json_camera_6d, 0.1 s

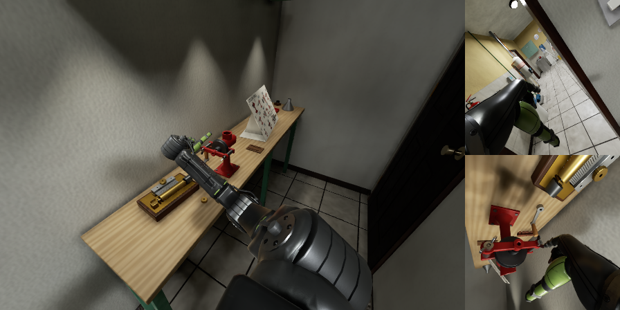R -126 -59 784, 53 -48 70, -55 44 71, 72, tips 15 -12 123, 16 106 124, 6 43 74, -10 40 66, -21 39 60. L -608 292 49, -40 61 68, 77 63 -10, 72, tips 15 13 123, 15 -106 124, 6 -43 74, -10 -40 66, -22 -39 59. Base. Head -60 34. Camera 613, 0 -83 -56
{"right": {"position": [-0.126, -0.059, 0.784], "rotation": [0.650, 0.760, 0.031, -0.549, 0.440, 0.710], "gripper": 0.072, "thumb": [0.015, -0.012, 0.123], "index": [0.016, 0.106, 0.124], "middle": [0.006, 0.043, 0.074], "ring": [-0.010, 0.040, 0.066], "little": [-0.021, 0.039, 0.060]}, "left": {"position": [-0.608, 0.292, 0.049], "rotation": [0.491, -0.486, 0.723, 0.772, 0.628, -0.102], "gripper": 0.072, "thumb": [0.015, 0.013, 0.123], "index": [0.015, -0.106, 0.124], "middle": [0.006, -0.043, 0.074], "ring": [-0.010, -0.040, 0.066], "little": [-0.022, -0.039, 0.059]}, "base": [0.000, 0.000, 0.000], "head": [-1.048, 0.594]}

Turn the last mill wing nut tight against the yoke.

{"right": {"position": [-0.114, -0.059, 0.776], "rotation": [0.650, 0.759, 0.031, -0.548, 0.440, 0.712], "gripper": 0.072, "thumb": [0.015, -0.012, 0.123], "index": [0.016, 0.106, 0.123], "middle": [0.006, 0.043, 0.074], "ring": [-0.010, 0.040, 0.065], "little": [-0.021, 0.039, 0.060]}, "left": {"position": [-0.608, 0.292, 0.049], "rotation": [0.491, -0.486, 0.723, 0.772, 0.628, -0.102], "gripper": 0.072, "thumb": [0.015, 0.013, 0.123], "index": [0.015, -0.107, 0.123], "middle": [0.006, -0.044, 0.073], "ring": [-0.010, -0.040, 0.066], "little": [-0.021, -0.039, 0.060]}, "base": [0.000, 0.000, 0.000], "head": [-1.047, 0.594]}
